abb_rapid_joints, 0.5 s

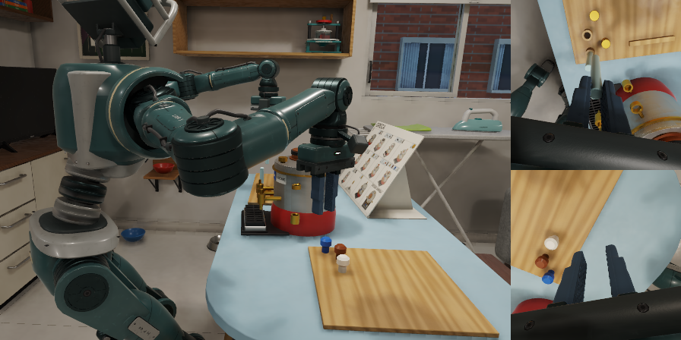R joints 112 104 -99 122 -89 104 -75, 279 -464 191, -1 -1 -100, -100 -6 1, 24. L joints 96 16 -81 66 91 -102 -99, 551 78 247, 0 0 -100, 50 -86 1, 13. Torso joints 338. Base. Camera -229 -949 428, 56 79 -24, 82 -58 2
T_ROB_R: MoveAbsJ [112.1,104.4,-98.9,122.1,-88.6,104.1,-75.2], vmax, fine, tool0;
T_ROB_R: g_MoveTo 23.7;
T_ROB_L: MoveAbsJ [96.4,15.8,-81.0,66.4,91.3,-102.0,-98.6], vmax, fine, tool0;
T_ROB_L: g_MoveTo 12.8;
Set_torso [337.8];
Set_base [0.0,0.0,0.0];

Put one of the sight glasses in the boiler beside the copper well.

T_ROB_R: MoveAbsJ [112.2,104.4,-98.8,122.1,-88.4,104.3,-75.2], vmax, fine, tool0;
T_ROB_L: MoveAbsJ [102.2,-4.4,-79.1,47.0,92.7,-105.6,-79.9], vmax, fine, tool0;
T_ROB_L: g_MoveTo 10.4;
Set_torso [337.0];
Set_base [0.1,0.1,0.0];
